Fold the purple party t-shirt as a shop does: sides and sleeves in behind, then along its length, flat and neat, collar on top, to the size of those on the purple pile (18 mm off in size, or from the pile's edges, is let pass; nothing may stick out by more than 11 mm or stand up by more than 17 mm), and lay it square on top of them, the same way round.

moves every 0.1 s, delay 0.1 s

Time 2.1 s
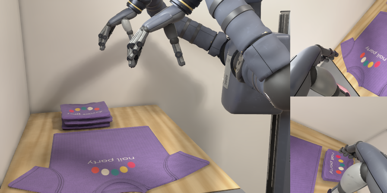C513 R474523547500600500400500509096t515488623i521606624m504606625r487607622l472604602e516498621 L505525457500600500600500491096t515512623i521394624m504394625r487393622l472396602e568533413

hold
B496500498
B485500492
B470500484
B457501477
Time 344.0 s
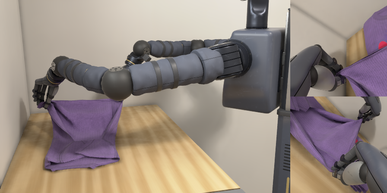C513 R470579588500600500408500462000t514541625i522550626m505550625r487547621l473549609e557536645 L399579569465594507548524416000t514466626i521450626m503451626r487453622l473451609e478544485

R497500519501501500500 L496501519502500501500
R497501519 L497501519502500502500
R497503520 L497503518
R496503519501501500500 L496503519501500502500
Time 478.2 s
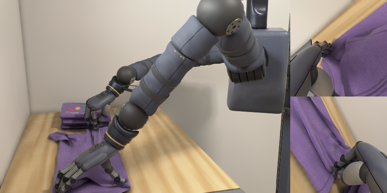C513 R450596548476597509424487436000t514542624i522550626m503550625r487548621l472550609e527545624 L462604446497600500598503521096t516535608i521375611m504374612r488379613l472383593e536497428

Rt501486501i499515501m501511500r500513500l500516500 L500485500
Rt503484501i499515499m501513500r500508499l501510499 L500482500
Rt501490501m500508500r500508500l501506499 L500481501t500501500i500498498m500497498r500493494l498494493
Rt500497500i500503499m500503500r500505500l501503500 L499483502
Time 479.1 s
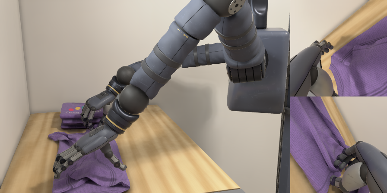C513 R449596548476597509424487436024t515527624i521566625m504566625r487566621l472568609e527545624 L462594446496600500598504521096t515535609i521373609m504372610r488372606l470378586e539487433

Lt500494505i500507507m500504504r500502502l500500501
Lt500487510i500513511m500508508r500508507l500503504
Lt498482512i500521513m500516512r500512510l501509509
Lt501484509i500512507r500514511l501511510
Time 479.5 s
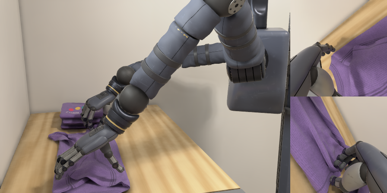C513 R449596548476597509424487436024t515527624i521566625m504566625r487566621l472568609e527545624 L462594446496600500598504521096t515525616i521382618m504378616r488377611l470380589e539487433

Li500508504m500512507l501512510
Lt501496501m500507503r500509505
Lm500505502l501506504
Lt499500500
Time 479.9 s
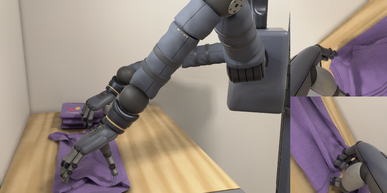C513 R449596548476597509424487436024t515527624i521566625m504566625r487566621l472568609e527545624 L462594446496600500598504521096t516512623i521394624m504392625r488391621l471393601e539487433

hold
Lr500501500
hold
Lt500497501i500505501m500502500r500503500l500502501
R499499500 L498497503500501500500t500489502i500515502m500511500r500511500l500508504
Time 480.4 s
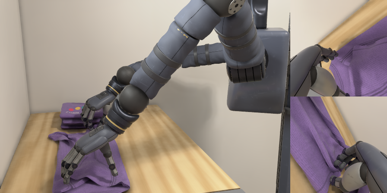C513 R449596548476597509424487436024t515527624i521566625m504566625r487566621l472568609e527545624 L462594446496600500598504521096t515513623i521394624m504394626r488393621l472396602e539487433

R498498499499500500500 L496493508500502499500t500489501i500515501m500511500r500512500l500508504
R496497499 L492489514500503499500t500487500i500511500m500511500r500512500
R495496499498500499500 L489486519500504499500t500490500i500510500m500512500r500512500l501508504
R495494499498500499500 L486485525500505498500t500488500i500511500m500512500r500512500l500514503
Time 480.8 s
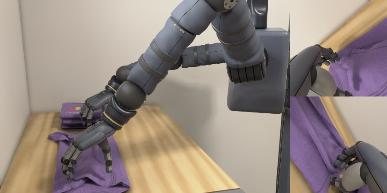C513 R449596548476597509424487436024t515527624i521566625m504566625r487566621l472568609e526545623 L461591449497600500598503519076t515500624i521411626m504406626r488406621l472404606e536484436

R496493499498500499500 L484485529500506497500t500488500i500509500m500512500r500511500l500511502
R498492500498501499500 L482488532500506499500t500496500m500505500r500505500l500506500
R500491501498502499500 L482491533499505501500t500497500m500504500r500504500l500504500e486497516
R502490501498502498500 L482494532500505501500t500501500m500501500l500503500e489504506
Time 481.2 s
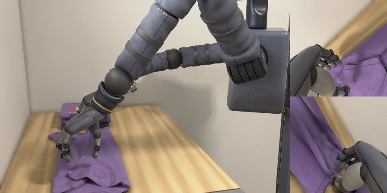C513 R447593547478597506423486437024t515527624i521566625m504566625r487566621l472568609e526544623 L454586461500600500599500510051t515487625i521422626m504420626r488420622l472417609e528476450

R503490501498502498500 L482494531500505502500t500494499i500504499m500503499e489507503
R503490502498502498500 L481495533500504502500t500500499i500501500m500501500e488509502
R504490503498502497500 L481495534500504502500t500494500i500503500m500503500e487512500
R504490503498502497500 L481496534500504501500t500500501i500498500m500500501e486514499
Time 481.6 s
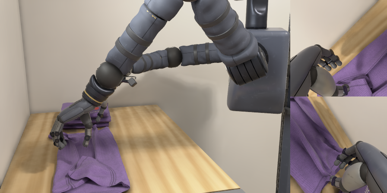C513 R448589548481598503421487440024t515527624i521566625m504566625r487566621l472568609e526542624 L445583475498600499600503504046t515484624i521424625m504422625r488422622l472420609e523479453

R504490502498502498500 L481496533500505501500m500499500e485516500
R505491502498502498500 L481497534500505502500m500499500e484517501
R505492503498503498500 L481498534499504502500e483518502
R506493504499504498500 L481498534499504502500e482518504
